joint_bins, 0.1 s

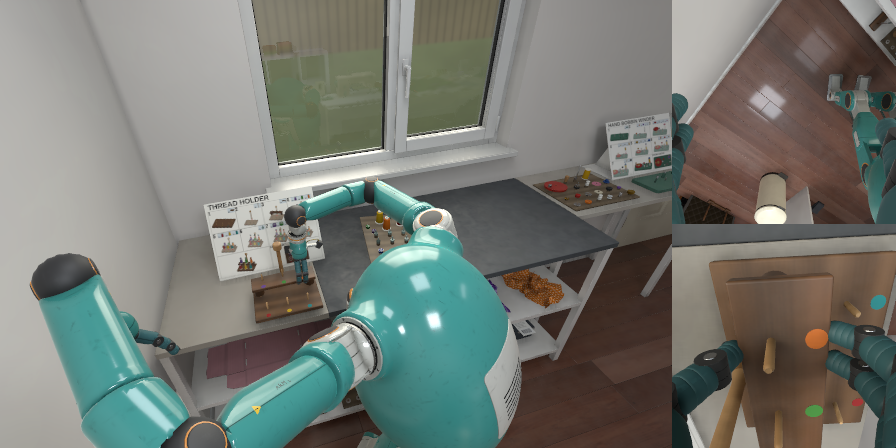R joints 96 51 -68 105 87 -88 -67, 476 -86 91, 3 5 -100, -78 62 1, 55, tips 0 -36 145, 12 36 146, -12 36 146. L joints 68 129 -29 101 -55 105 -79, 315 484 359, 0 0 -100, 0 -100 0, 126, tips 0 75 145, 12 -74 147, -12 -74 147. Torso joints 430. Base. Camera -195 528 892, 52 -65 -56, -80 -60 -6

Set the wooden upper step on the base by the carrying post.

127 128 128 128 127 129 128 82 128 128 128 128 128 128 128 128 128 128 128 128 128 128 128 128 255 128 128 128 128 128 128 128 128 128 128 128 128 128
